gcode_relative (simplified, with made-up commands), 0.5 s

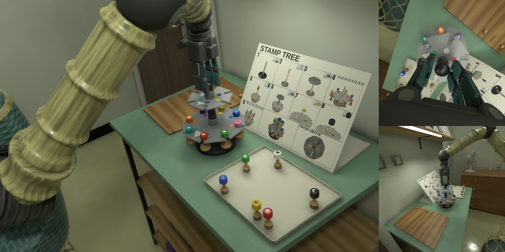R 697 -174 239, 0 -1 -100, 100 7 0, 39. Base. Camera -14 -983 779, 51 67 -54, 73 -67 -15

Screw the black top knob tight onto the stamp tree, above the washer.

G91 G1 X0.9 Y-0.6 Z0.2 A0.6 B-0.1 C54.5 S39.2
